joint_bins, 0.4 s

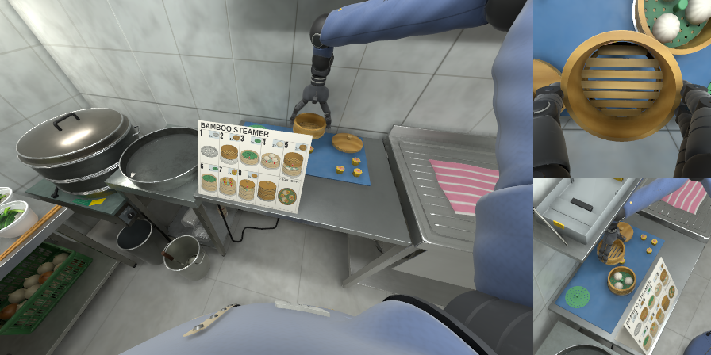R joints 116 29 -126 83 -71 24 71, 898 -262 145, 0 0 -100, 34 94 0, 151, tips 0 -90 177, 15 84 179, -15 84 179. Torso joints 666. Base. Camera 136 -10 619, 66 -3 -75, -5 -100 0

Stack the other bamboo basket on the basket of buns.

131 125 141 157 127 121 161 228 128 128 128 128 128 128 128 128 128 127 128 128 128
